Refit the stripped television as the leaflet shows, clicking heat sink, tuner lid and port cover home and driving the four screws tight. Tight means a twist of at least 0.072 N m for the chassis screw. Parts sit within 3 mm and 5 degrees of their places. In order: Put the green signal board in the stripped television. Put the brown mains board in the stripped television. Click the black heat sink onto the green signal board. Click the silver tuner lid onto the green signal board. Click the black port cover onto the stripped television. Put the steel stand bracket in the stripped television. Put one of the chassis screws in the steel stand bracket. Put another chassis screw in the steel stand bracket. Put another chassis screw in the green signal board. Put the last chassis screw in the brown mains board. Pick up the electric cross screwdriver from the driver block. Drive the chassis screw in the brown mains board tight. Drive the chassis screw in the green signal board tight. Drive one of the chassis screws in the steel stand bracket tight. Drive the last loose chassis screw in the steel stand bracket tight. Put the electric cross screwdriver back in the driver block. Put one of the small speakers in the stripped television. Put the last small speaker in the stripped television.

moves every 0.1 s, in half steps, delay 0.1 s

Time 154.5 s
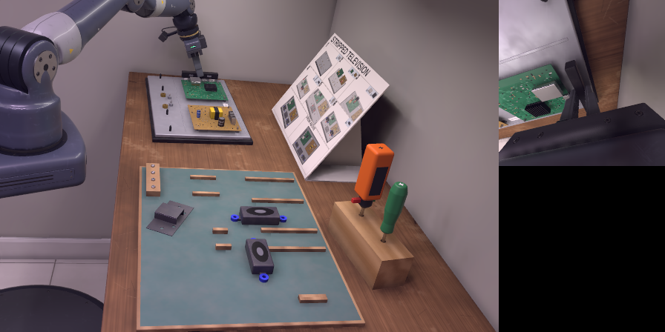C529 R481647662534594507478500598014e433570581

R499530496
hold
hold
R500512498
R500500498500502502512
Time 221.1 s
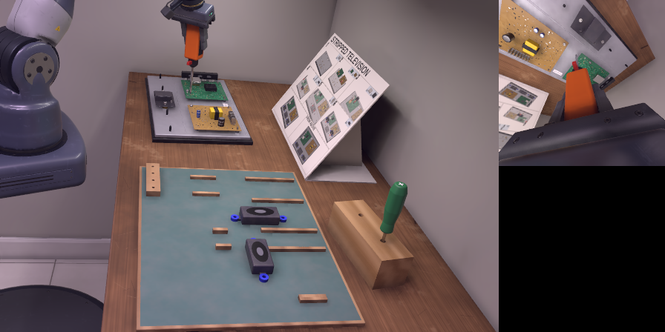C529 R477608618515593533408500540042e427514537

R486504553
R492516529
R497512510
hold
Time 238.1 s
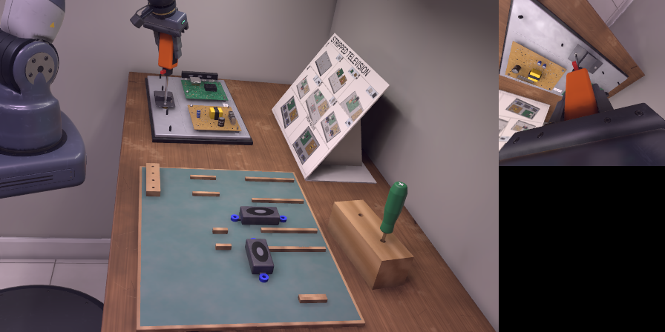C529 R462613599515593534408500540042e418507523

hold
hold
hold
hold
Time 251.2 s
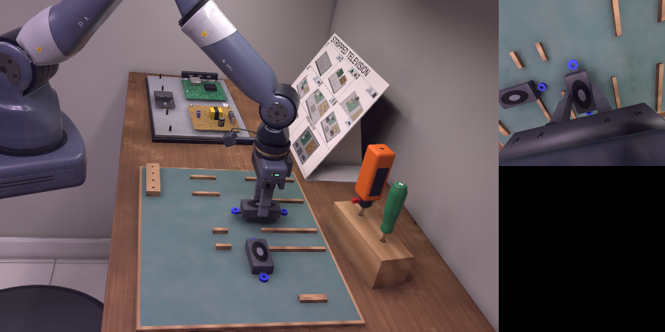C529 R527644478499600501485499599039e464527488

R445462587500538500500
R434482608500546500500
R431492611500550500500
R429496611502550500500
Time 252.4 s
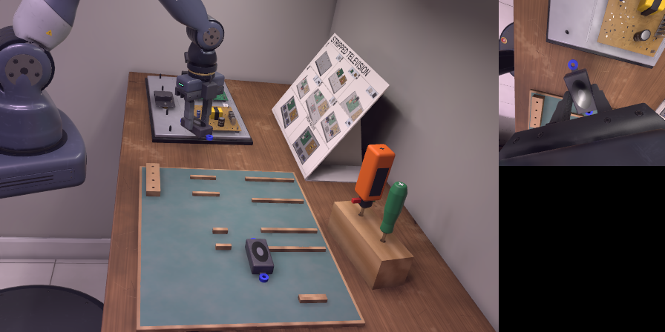C529 R484637546501600500579500561039e437512521

R431504613502552502500
R441518599502544500500
R450532580502536500500
R471534548502522500500
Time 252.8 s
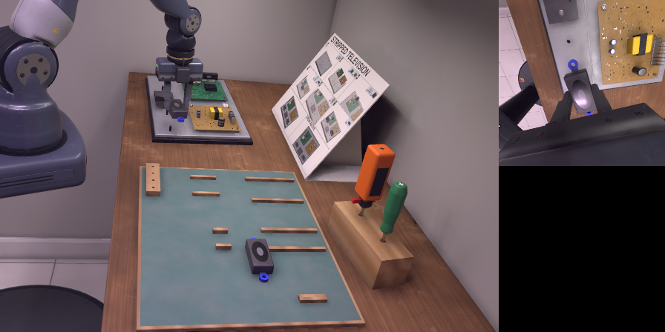C529 R469639569501600499596500529039e433515533

R489528521500510500500
R499514504
hold
hold
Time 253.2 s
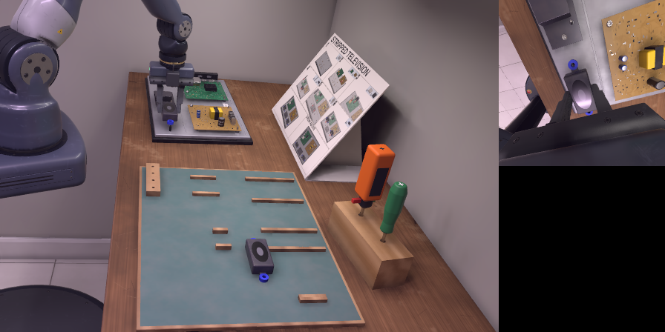C529 R467644574500600499597500522039e435517536

hold
hold
R501500496
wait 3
R500502498
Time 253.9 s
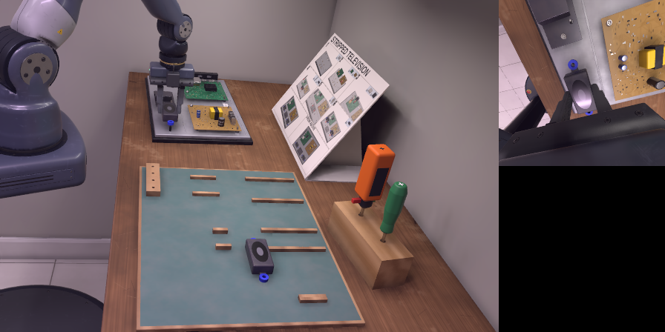C529 R467644573500600499597500522039e435517536

R500506498
R500508498
R500510498
R500510498
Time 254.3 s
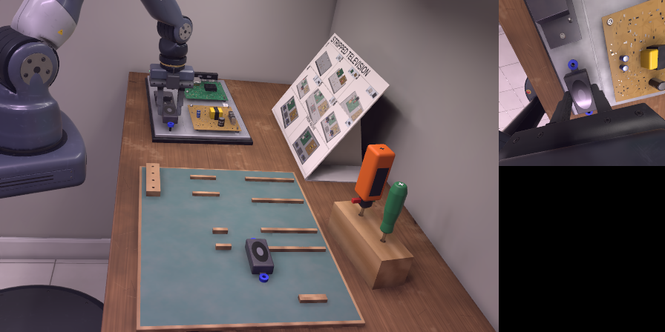C529 R467646573500600499597500522039e436518537

R498510498
R498510498
R500510500
R500508500
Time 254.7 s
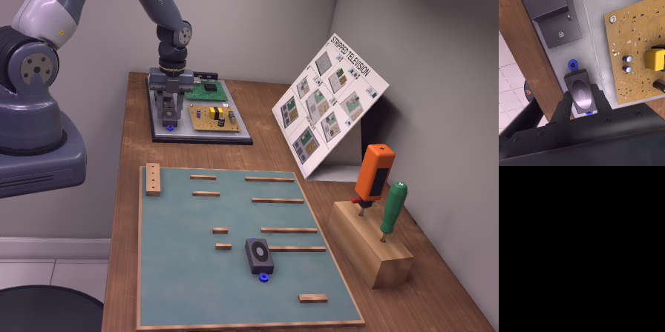C529 R467649573500600499597500522039e437519539

R500504498
hold
hold
R498500498500500500512
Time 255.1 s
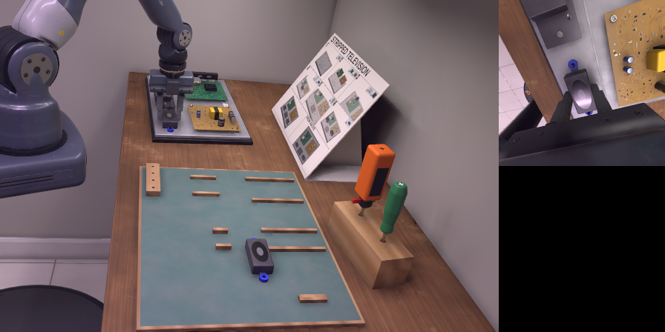C529 R467649573500600500597500522039e437519539

hold
hold
hold
hold
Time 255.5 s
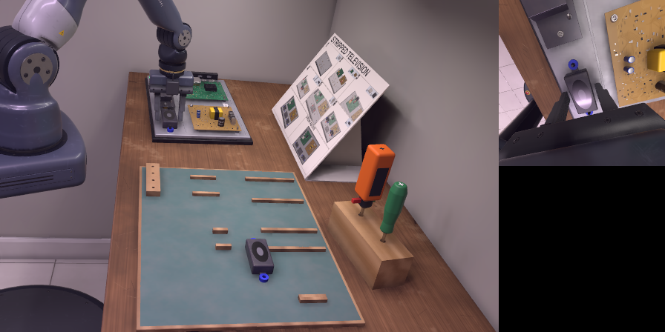C529 R467650573500600499597500522051e437520539

hold
R500488498
R503476492
R512458471
R524448447
R536456416500502500500
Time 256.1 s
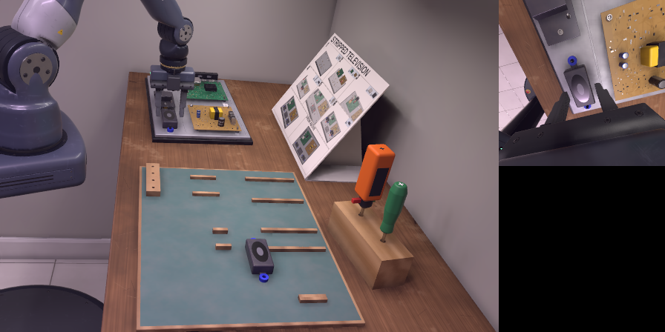C529 R469643569500600500597500522051e435515532

R548472394500502500503
R553488384
R554496380
R554500380500502500500
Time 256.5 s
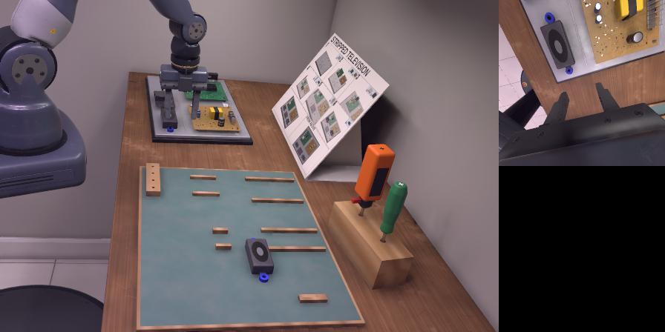C529 R480638547500600500598500522054e437511518

R554504380
R554504380
R554504379
R554504378498502500500
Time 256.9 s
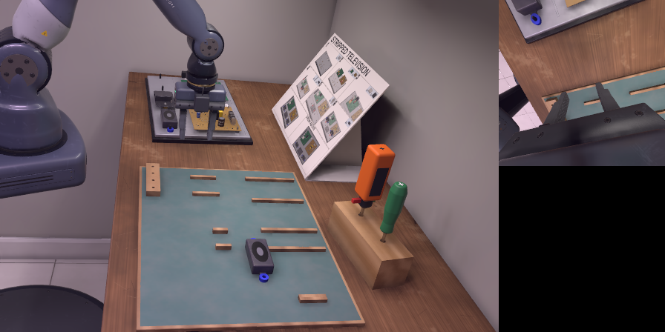C529 R491638521500600501598500521054e443512507

R556504379
R553504382
R554502380
R553502382
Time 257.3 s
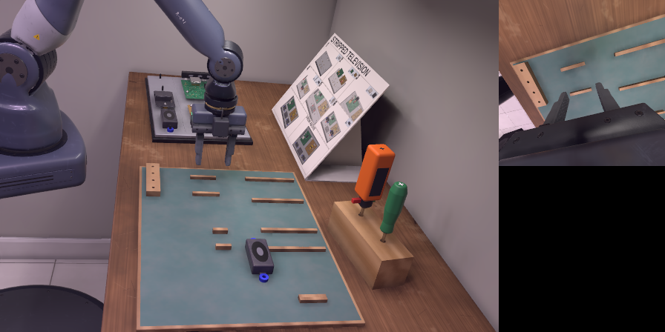C529 R503639495500600501598500520054e450516495

R556504379498502500500
R556504381
R553504382
R553506382
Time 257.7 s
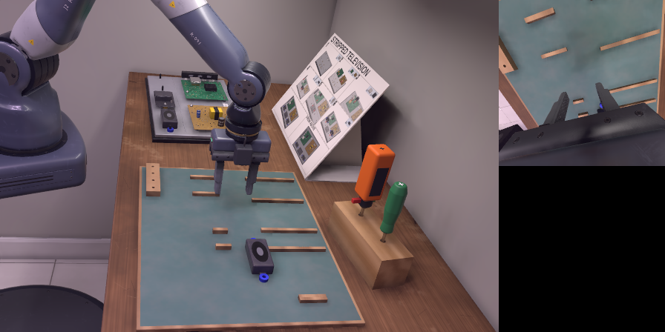C529 R516640469499600501598500519054e458523482

R551510384498502500500
R543524401
R533538426
R518536460
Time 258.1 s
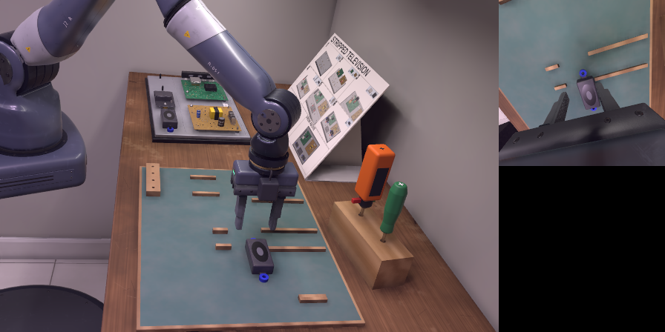C529 R526644446499600501598501518054e466534470

R506524487500500498500
R500510498
hold
hold
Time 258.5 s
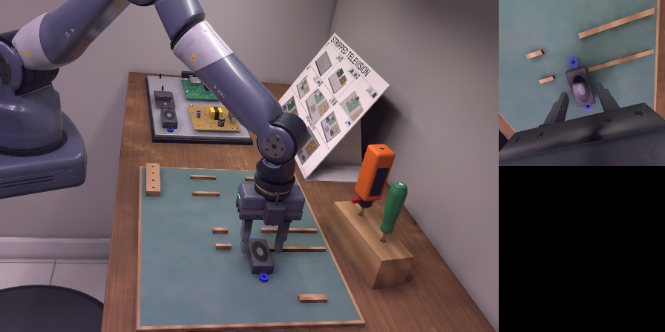C529 R528648443500600501598500518054e467537469

hold
hold
R497500504
hold
hold
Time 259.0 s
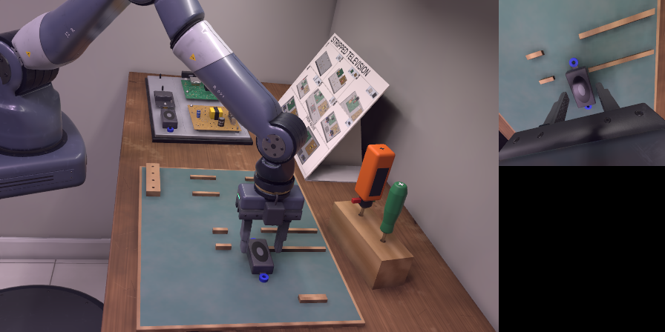C529 R528649443500600501598500518054e467537469

hold
R500508502
R500518502
R498520502
R498514502
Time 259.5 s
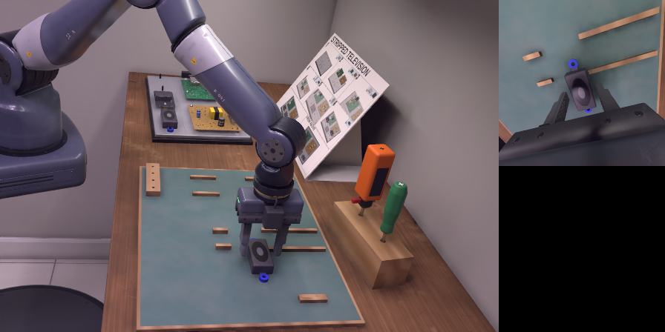C529 R528652443500600501598500518054e468538468

R498508502
hold
hold
hold
R500498500500500500460
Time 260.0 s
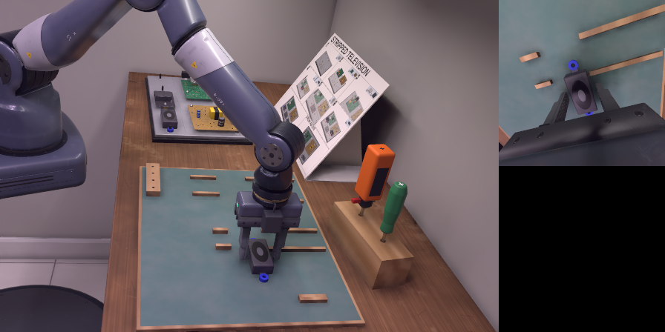C529 R528653444500600501598500518054e469539468

R500498500500500500460
R498498500500500500460
R498498500500500500460
hold
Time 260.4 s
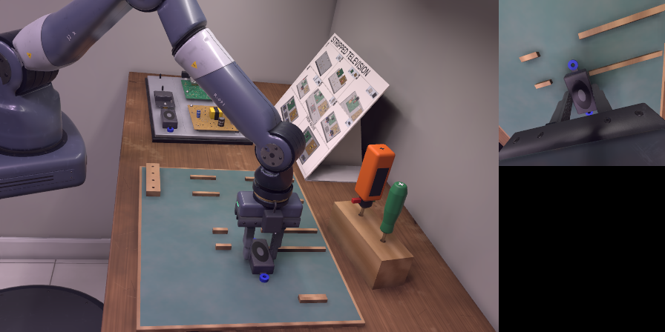C529 R528653443500600501598500518039e469539468

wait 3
R498492502
R498482502
R497462506
R494446515
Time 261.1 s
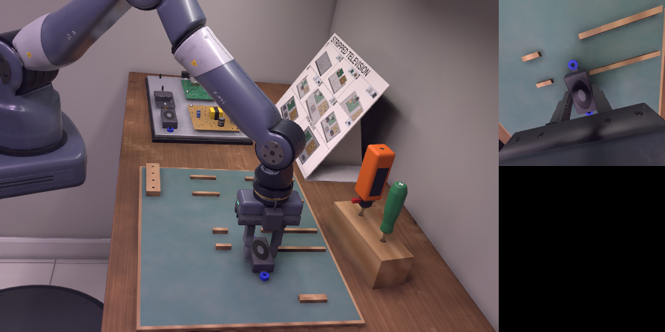C529 R528650444500600501598500518039e467537469

R481444548
R468456582
R460474605
R457488615
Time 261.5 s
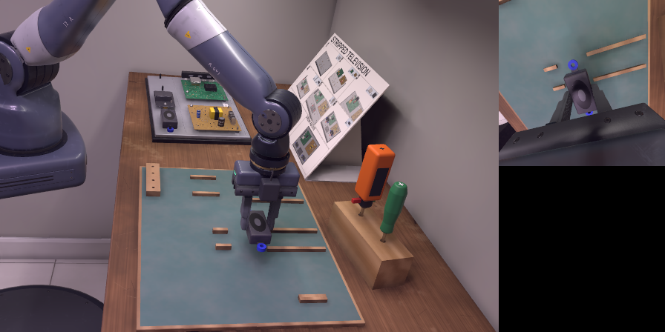C529 R523640456500600500598500518039e460526479

R454496619
R454496621500498500500
R457496617
R455498617
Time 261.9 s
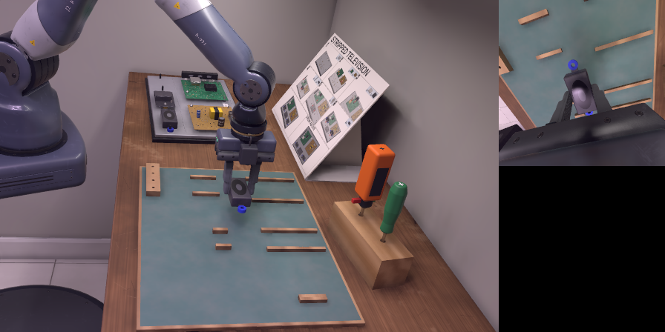C529 R513639482500600500598500519039e454519492

R454498621
R457496617
R455496617
R454498619502498500500
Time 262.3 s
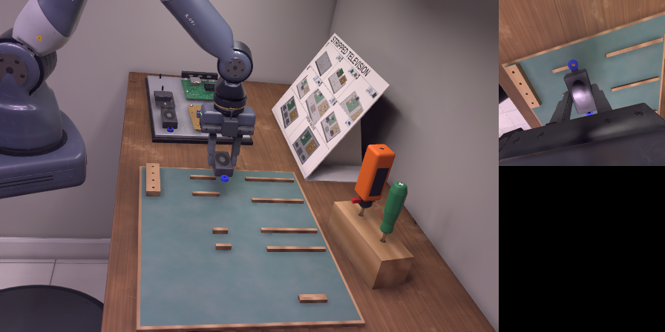C529 R503639508500600499598500519039e448515504

R457498617
R456496621
R456496621
R456498619
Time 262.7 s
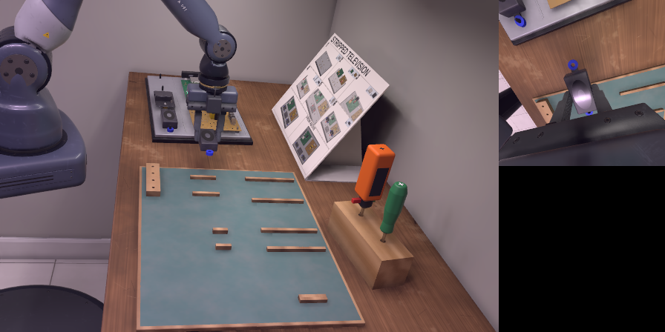C529 R493638534500600499598500520039e443514516

R456498621
R456496619502498500500
R456496619
R454498619
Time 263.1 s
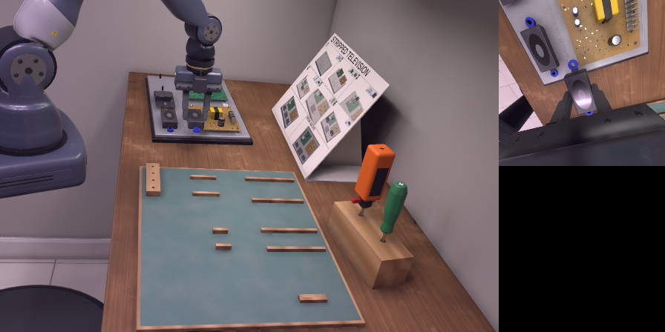C529 R483638560500600500598500521039e439515528

R456498621
R457496617
R456496621
R456496619
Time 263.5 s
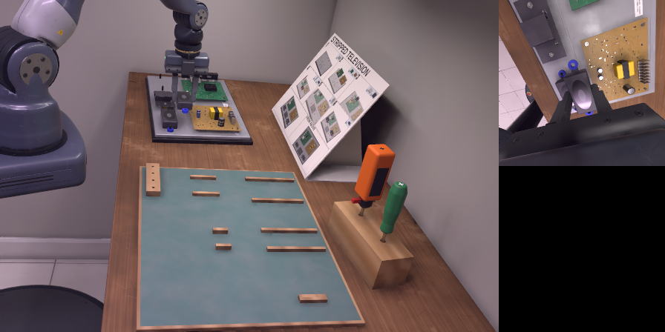C529 R473637587500600500598500521039e435520541

R457498617502498500500
R457498617
R454496619
R455496617
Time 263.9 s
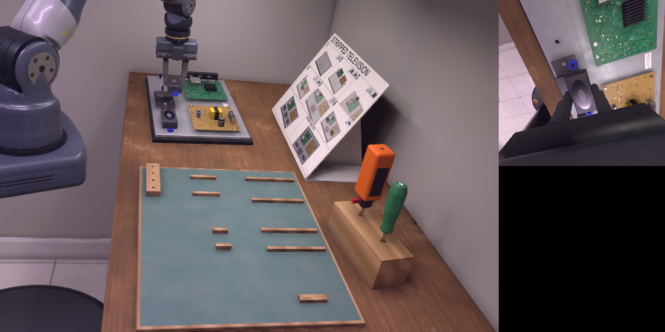C529 R463637613500600500598500521039e431528555

R457502615
R460510605
R468522580
R480532552502498500500
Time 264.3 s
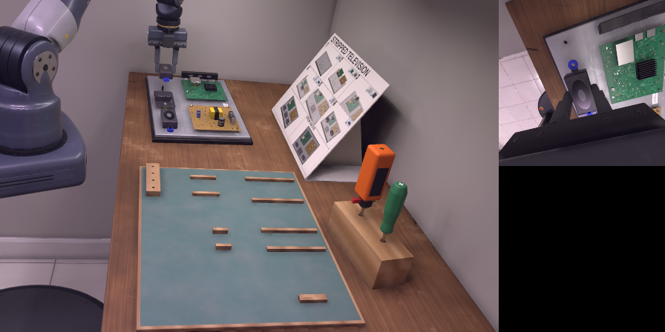C529 R453639637500600500598500521039e427541568

R493528523
R497518506
R498506500
R498500498500500500500
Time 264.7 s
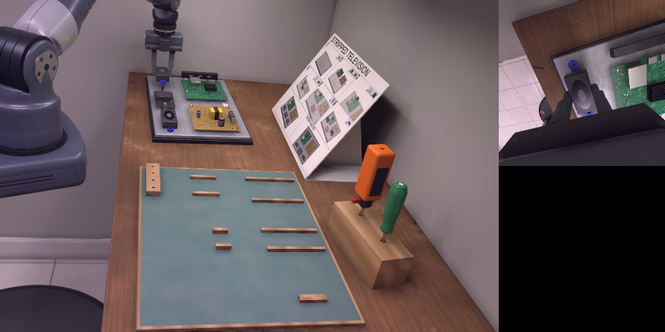C529 R451645642500600500598500522039e427545571

hold
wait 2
R501498496
R501496494
R501496494
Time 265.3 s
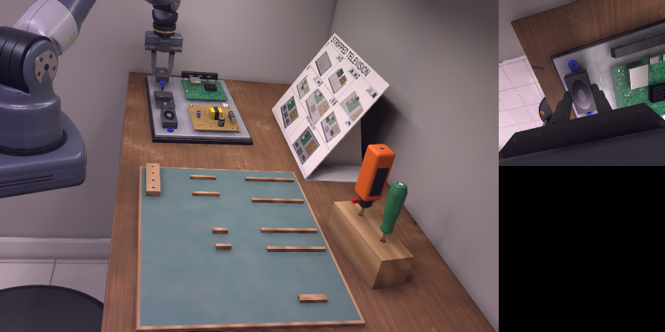C529 R452645642500600500598500522039e427545571

hold
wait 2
R500502498
R500508498
R500510498
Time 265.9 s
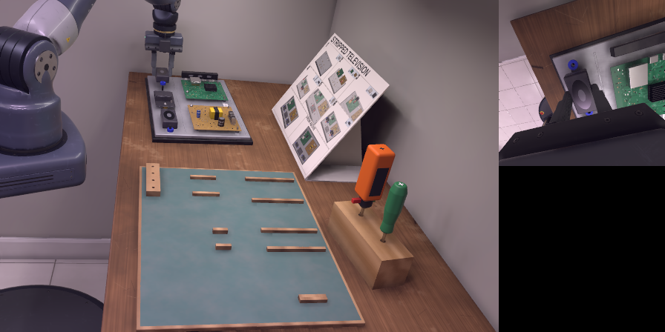C529 R452645642500600500598500522039e428546572

R498508498
R498508498500502500500
R501510496
R500510498
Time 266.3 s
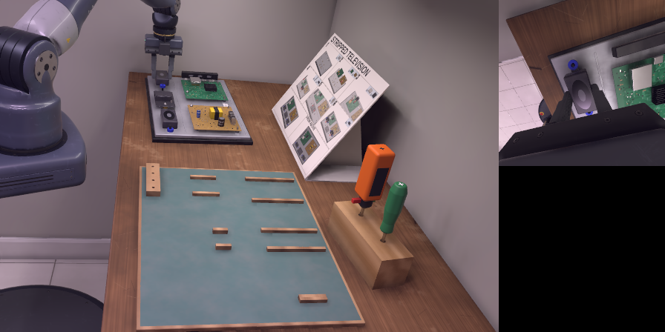C529 R452648642500600500598500521039e428547572

R500508498
R498504498
hold
hold
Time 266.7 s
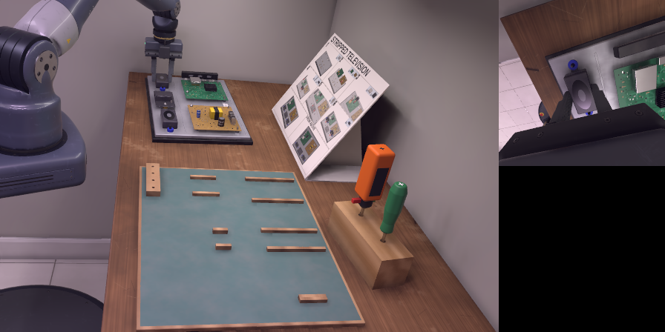C529 R452650642500600500598500521039e428547573

R500498498500500500512
hold
hold
hold
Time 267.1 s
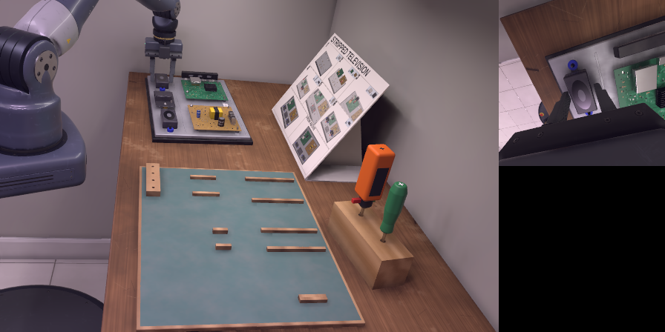C529 R452650642500600500598500521051e428548573

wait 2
R497478493
R496456487
R490430472
R484416457500500500524
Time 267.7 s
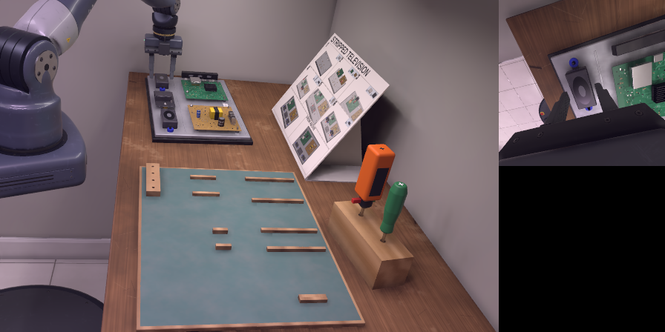C529 R451644640500600500598500521051e427541569

R480412445
R476422440
R481440449
R487456462
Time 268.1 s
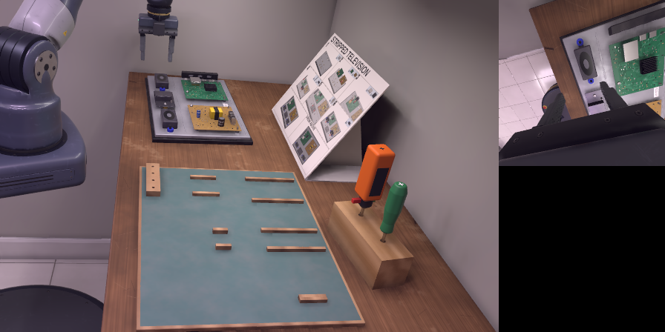C529 R447626629500600500598500521075e422526557

R493478479
hold
hold
hold
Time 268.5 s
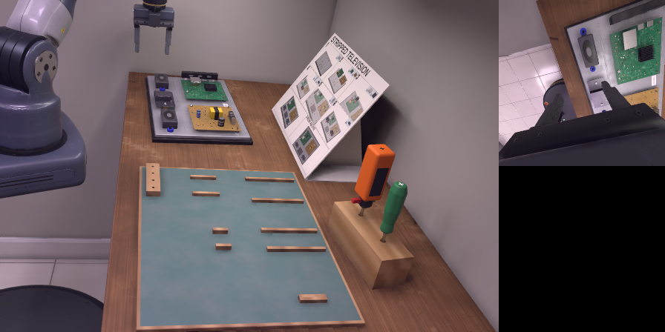C529 R446622625500600500598500521075e421524554

R500498498
hold
hold
hold
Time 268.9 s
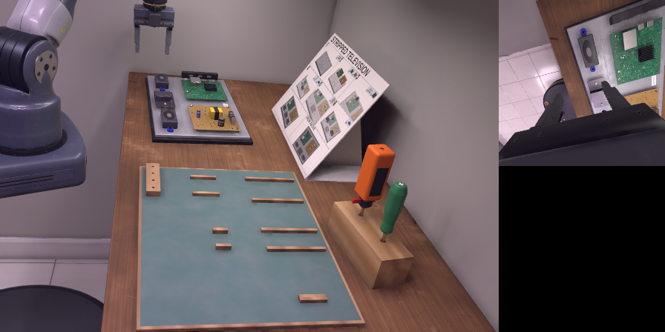C529 R446622625500600500598500521075e421524554

hold
hold
hold
hold
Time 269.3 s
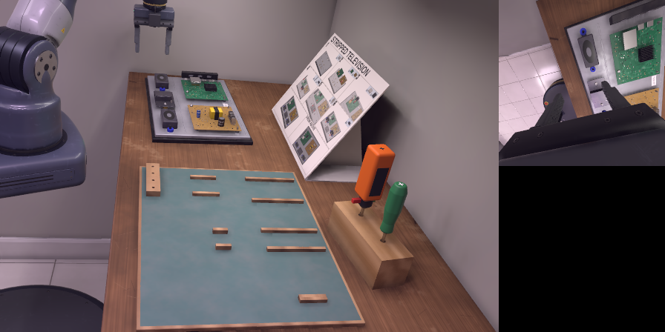C529 R446622625500600500598500521075e421524554

done
